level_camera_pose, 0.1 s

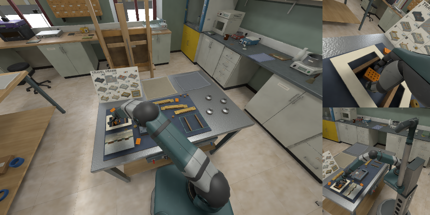R -366 750 495, -10 99 -8, -62 0 78, 25, tips 15 19 124, 15 74 125, 7 44 74. Base. Head 1 49. Camera 779, 0 76 65, 100 0 0
R408688374490599492438500578025t500500500i500500500m500500500 B500500500 E500500

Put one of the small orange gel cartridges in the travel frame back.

R408688374490599492438500579017t500505500i500495500
